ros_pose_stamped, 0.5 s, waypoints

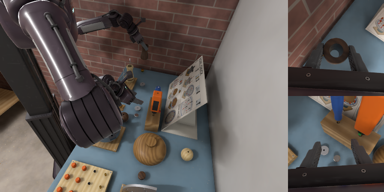R 355 -148 158, 73 15 -67, 20 -98 0, 59. L 522 241 237, 62 0 -79, 0 -100 0, 47. Base. Camera 172 -669 680, 28 68 -67, 94 -32 8
right_pose: {position: {x: 0.3546, y: -0.1479, z: 0.1583}, orientation: {x: -0.910, y: -0.090, z: -0.403, w: 0.041}}
right_gripper: {position: 0.0588}
left_pose: {position: {x: 0.5218, y: 0.2407, z: 0.2370}, orientation: {x: 0.945, y: -0.002, z: 0.328, w: 0.001}}
left_gripper: {position: 0.0470}
base: {forward: 0.0000, left: 0.0000, turn_left: 0.000}

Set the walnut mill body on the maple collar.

right_pose: {position: {x: 0.3556, y: -0.1490, z: 0.1579}, orientation: {x: -0.910, y: -0.090, z: -0.403, w: 0.041}}
left_pose: {position: {x: 0.5229, y: 0.2394, z: 0.2371}, orientation: {x: 0.945, y: -0.002, z: 0.328, w: 0.001}}
left_gripper: {position: 0.0413}
base: {forward: -0.0117, left: -0.0221, turn_left: 0.147}
